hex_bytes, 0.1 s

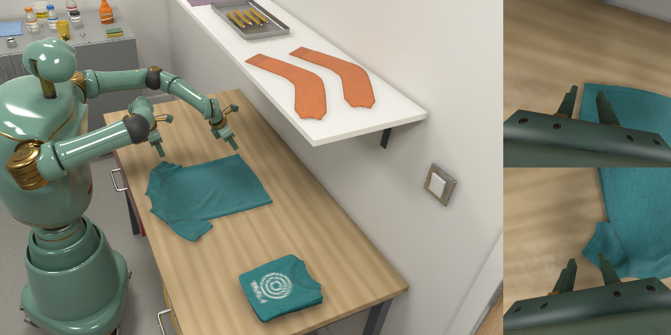R -328 1067 1438, 23 97 10, 40 0 -91, 40. L -41 1069 1499, 42 89 18, 40 -1 -92, 36. Base. Camera 1142, 2 62 78, 100 -3 0

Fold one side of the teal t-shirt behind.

7FF7F688B7DB8057F2A1D7E680687F7DB7FD7EDAD5800800800
